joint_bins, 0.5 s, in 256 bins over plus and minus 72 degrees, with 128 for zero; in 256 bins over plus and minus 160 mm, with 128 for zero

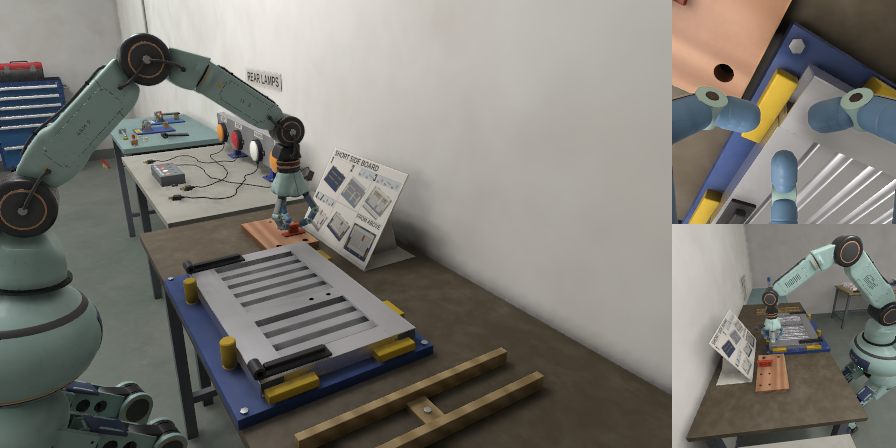R joints 18 29 86 3 54 86, 507 -171 867, 0 -2 -100, -25 -97 2, 33, tips 0 -25 133, 21 12 132, -21 13 132. Torso joints 181. Base. Camera -241 -1129 1347, 64 68 -37, 72 -69 -1

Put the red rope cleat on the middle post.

113 140 104 126 140 145 59 128 128 128 128 128 128 128 128 128 128 128 128 128
